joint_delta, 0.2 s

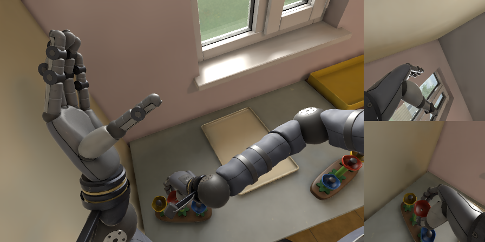R joints 51 2 -89 95 12 -77 100, 430 181 165, -1 34 -94, 100 4 0, 44, tips 15 16 124, 24 76 125, 6 75 125, -10 42 56, -22 42 51. L joints 13 13 6 138 99 -16 29, 401 172 682, 5 -80 60, -71 -45 -55, 96, tips 15 12 123, 21 -106 124, 4 -106 125, -13 -107 122, -28 -104 102. Torso joints 827. Camera 193 171 811, 59 -20 -78, -50 -85 -17

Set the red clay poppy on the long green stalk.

R500500500501500500500486t501517497i499491498m500493498r500500500l501499501 L500500501500501499500500
